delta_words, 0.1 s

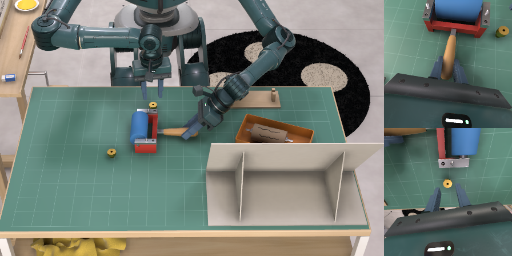R -101 1280 1491, -1 100 -1, -98 -1 -20, 36. L 4 1325 1373, -68 72 -14, -1 18 98, 25. Base. Camera 1344, 1 69 72, 100 -2 0

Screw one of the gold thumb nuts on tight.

R down 8 L tipaway 0 close 25 B500500500
